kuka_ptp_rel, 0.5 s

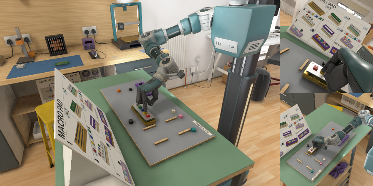R joints 69 31 -93 111 8 -67 97, 564 52 58, 34 24 -91, 93 5 36, 0, tips 21 44 80, 18 46 124, 6 44 75, -10 40 66, -23 39 60. Torso joints 707. Base. Camera 846 636 501, -36 -80 -49, -90 44 -6

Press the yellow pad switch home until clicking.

PTP_REL {A1 1.88, A2 4.16, A3 0.03, A4 3.31, A5 1.76, A6 0.86, A7 -0.62}
SET_index({index_x -1.0, index_y 0.2, index_z -0.1})
